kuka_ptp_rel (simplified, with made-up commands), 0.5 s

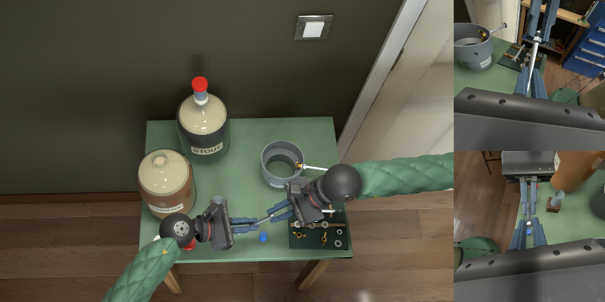R joints 86 28 -85 115 -90 49 164, 636 186 190, 0 70 -71, 98 15 14, 13. L joints 63 73 -73 118 -35 47 -77, 636 238 141, 0 -94 -34, -100 0 0, 8. Torso joints 551. Base. Camera 299 372 1297, 44 -8 -90, -19 -98 0

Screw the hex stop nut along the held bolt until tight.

R: PTP_REL {A1 0.29, A2 -0.02, A3 -0.38, A4 0.08, A5 -0.23, A6 0.06, A7 -40.08}
R: GRIP(28.3)
L: PTP_REL {A1 -0.11, A2 -0.02, A3 -0.04, A4 -0.04, A5 0.01, A6 -0.04, A7 -0.16}
L: GRIP(0.0)
SET_torso({t1 1.5})
